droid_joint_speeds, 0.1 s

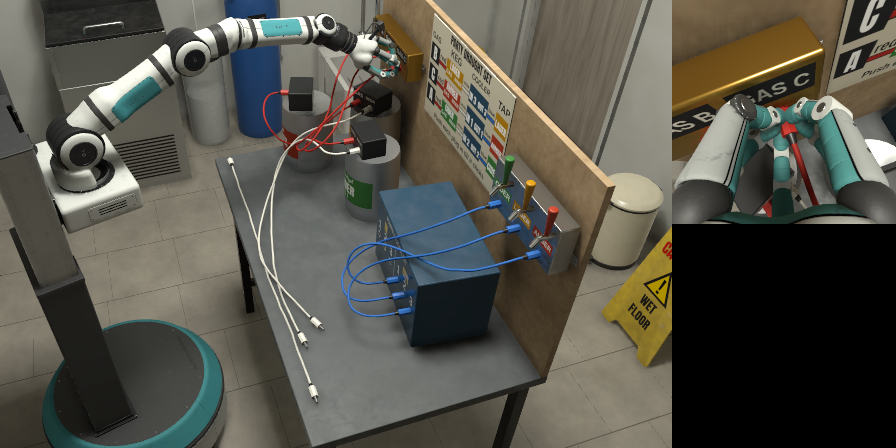R joints -1 59 44 -49 31 -145, 976 -82 412, 77 -38 -52, -61 -16 -78, 13, tips 0 -9 141, 12 -2 142, 12 12 144, -12 11 143, -11 -2 141. Torso joints 753. Base. Camera -143 -1522 1452, 39 62 -68, 85 -53 0

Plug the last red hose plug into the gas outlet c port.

[-0.02, -0.11, 0.20, -0.13, -0.04, 0.16, 0.91, 0.000, 0.000, 0.000, 0.000, 0.000, 0.000, 0.000, 0.000, 0.000, 0.000, 0.000, 0.000, 0.000, 0.000, 0.000, 0.000, 0.006, -0.002, 0.00]
